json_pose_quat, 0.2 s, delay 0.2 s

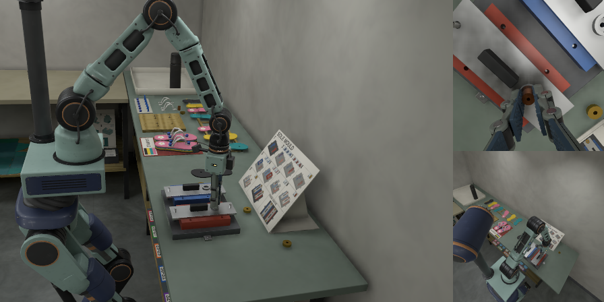R 444 -66 823, 1 -1 -100, 50 87 0, 16. Base. Camera 96 -1235 1559, 28 87 -41, 96 -27 8
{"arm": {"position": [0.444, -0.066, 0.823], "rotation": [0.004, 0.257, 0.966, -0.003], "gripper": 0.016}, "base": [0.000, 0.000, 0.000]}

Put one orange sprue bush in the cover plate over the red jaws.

{"arm": {"position": [0.444, -0.067, 0.821], "rotation": [0.003, 0.257, 0.966, -0.003], "gripper": 0.008}}
